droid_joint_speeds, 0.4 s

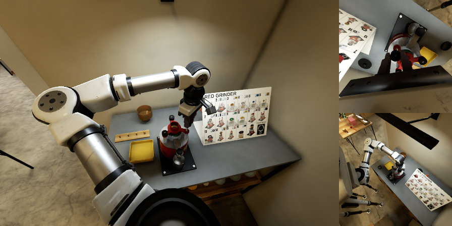R joints -57 108 75 124 67 91 -123, 609 -57 234, -1 0 -100, -81 59 0, 26. Torso joints 633. Base. Head 4 44. Camera 252 5 629, 72 5 -69, 6 -100 0

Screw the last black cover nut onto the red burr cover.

[-0.03, -0.01, 0.08, 0.06, 0.06, -0.08, -0.21, 0.85, 0.001, 0.000, 0.000, 0.000, 0.00, 0.00]
